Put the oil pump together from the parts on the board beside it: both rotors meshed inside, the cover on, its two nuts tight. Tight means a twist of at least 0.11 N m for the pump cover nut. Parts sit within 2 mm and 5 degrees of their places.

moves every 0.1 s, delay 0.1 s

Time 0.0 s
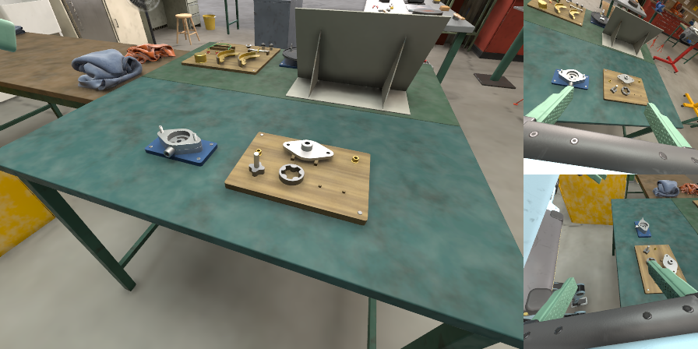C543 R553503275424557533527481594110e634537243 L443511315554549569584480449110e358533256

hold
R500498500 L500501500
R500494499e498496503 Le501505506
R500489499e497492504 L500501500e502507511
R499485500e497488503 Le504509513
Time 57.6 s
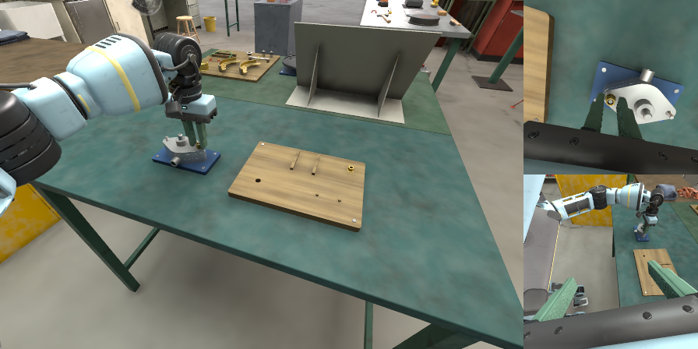C543 R553503277424557533527481594110e633538247 L464589381500600500404500527020e422538316

L500500500499445500500e501497500
L500500500499444500500
L500500501500444500500
L500501500500444500500
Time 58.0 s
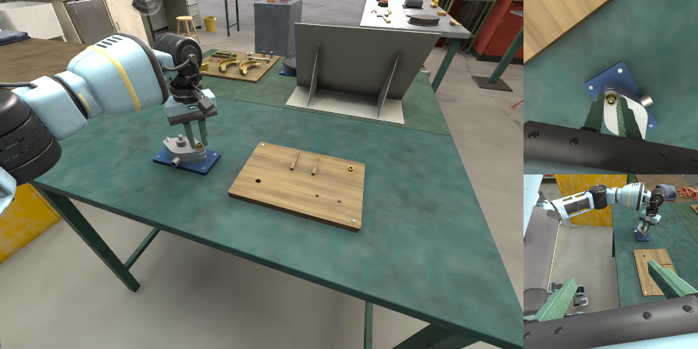C543 R553503278424557533527481594110e633539247 L464590381500600500414500448020e422538316

L500500500499444500500
L500500500499443499500
L500500500500444499500
L500500500500444500500
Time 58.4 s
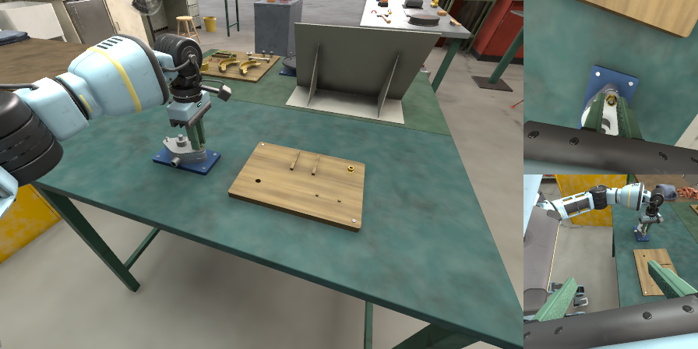C543 R553503278424557533527481594110e633539247 L464590381500600500481500402020e422538316

L500500500499444500500
L500500500499443500500
L500500500500444500500
L500500500500444500500
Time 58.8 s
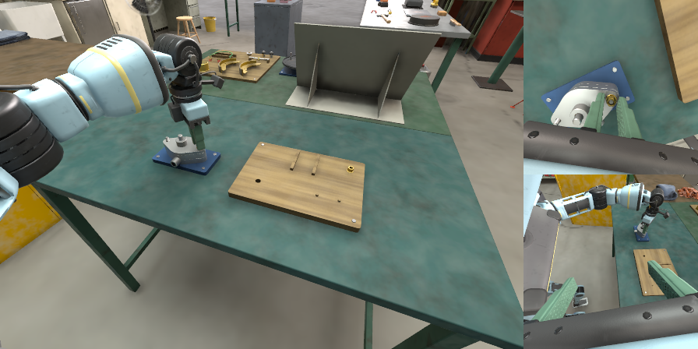C543 R553503278424557533527481594110e633539247 L464590381500600500560500420020e422539316

L500500500499444500500
L500500500499444500500
L500500500500444500500
L500500500500444500500
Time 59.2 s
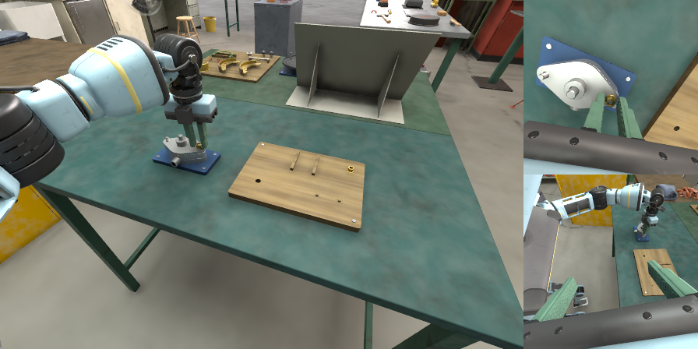C543 R553503278424557533527481594110e633539247 L464590381500600500600500491020e422539316

L500500500499444500500
L500500500499444500500e501497500
L500500500499444500500
L500499500500444500500
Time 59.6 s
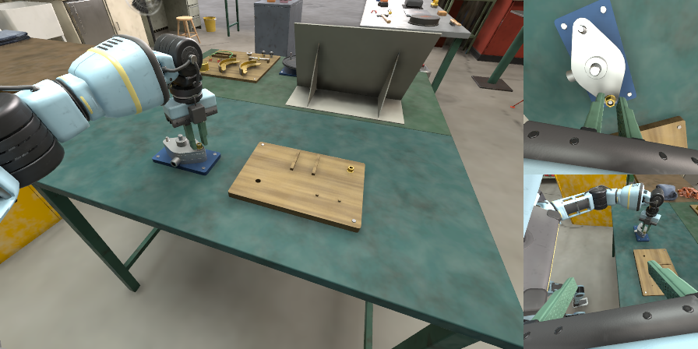C543 R553503278424557533527481594110e633539247 L464590381500600500573500568020e422539316

L500500500500444500500
L500500500500446500500
L500500500499455499500
L500500500499467499500
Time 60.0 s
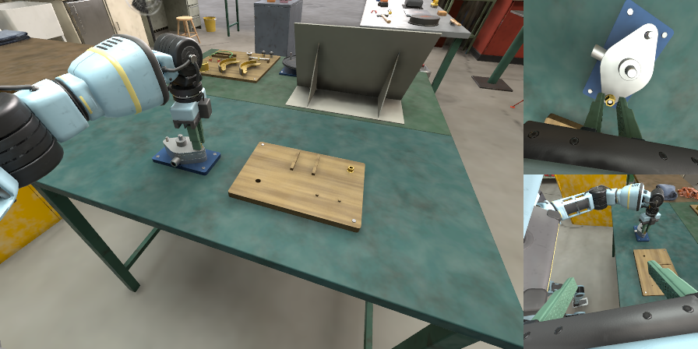C543 R553503277424557533527481594110e633539247 L464590381500600500502500600020e422539316

L500500500500482500500
L500500500500494500500
L500500500500499500500
L500500500500500500480
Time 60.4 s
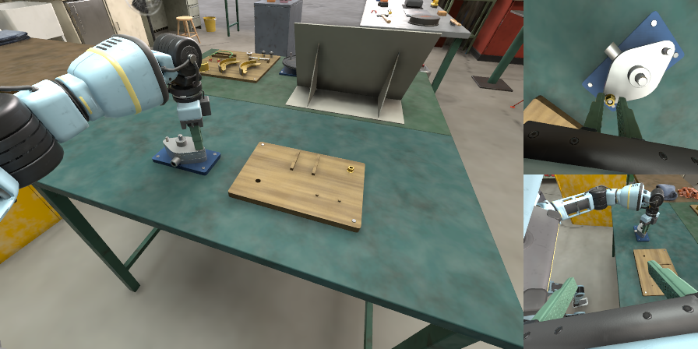C543 R553503277424557533527481594110e633539247 L464590381500600500479500598020e422539316

hold
hold
hold
L500500501500504500500
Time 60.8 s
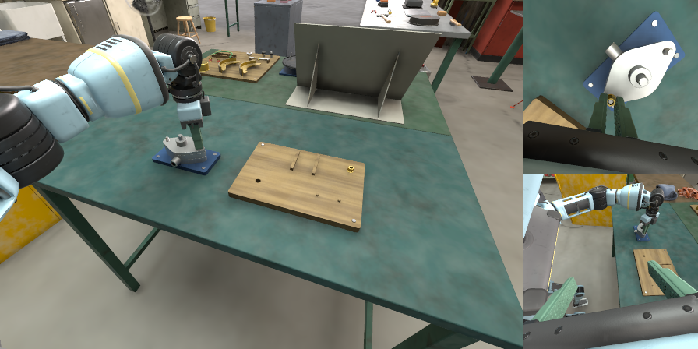C543 R553503277424557533527481594110e633539247 L464590381500600500479500598012e422539316

L500500501501523500500
L500500501501544500500
L500500501501554500500
L500500501501556500500
